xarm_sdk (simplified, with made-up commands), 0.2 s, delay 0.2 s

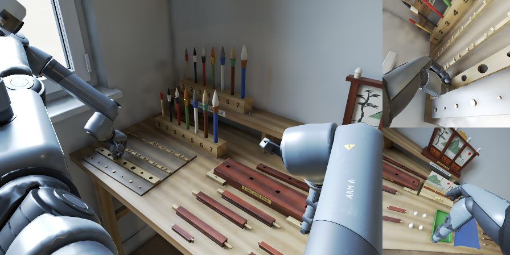R 538 -279 262, 0 0 -100, 100 0 0, 96, tips 17 -13 122, 29 106 123, 6 107 125, -18 107 121. L 332 485 37, -18 25 -95, -81 -58 0, 1, tips 16 -38 124, 24 -57 125, 6 -54 125, -13 -40 67. Base. Camera 113 -542 711, 41 77 -49, 87 -49 -5
right.set_servo_cartesian([538.3, -279.4, 262.4, -180.0, 0.0, 90.0])
right.set_gripper_position(850)
right.move_thumb(16.8, -12.7, 121.9)
right.move_index(29.1, 106.0, 123.5)
right.move_middle(5.6, 107.0, 124.6)
right.move_ring(-18.0, 106.8, 121.1)
left.set_servo_cartesian([332.2, 485.3, 36.8, -179.8, 18.1, -54.3])
left.set_gripper_position(12)
left.move_thumb(16.5, -37.5, 123.7)
left.move_index(24.3, -56.5, 124.7)
left.move_middle(5.6, -54.2, 124.5)
left.move_ring(-13.1, -40.4, 66.6)
base.move(0.0, 0.0, 0.0)

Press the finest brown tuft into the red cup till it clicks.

right.set_servo_cartesian([538.2, -279.5, 262.4, -180.0, 0.0, 90.0])
left.set_servo_cartesian([332.7, 485.9, 43.9, -179.8, 18.1, -54.2])
left.set_gripper_position(4)
left.move_thumb(18.3, -48.3, 119.9)
left.move_index(23.3, -49.5, 122.6)
left.move_middle(5.6, -50.7, 122.1)
left.move_ring(-13.2, -40.5, 61.5)
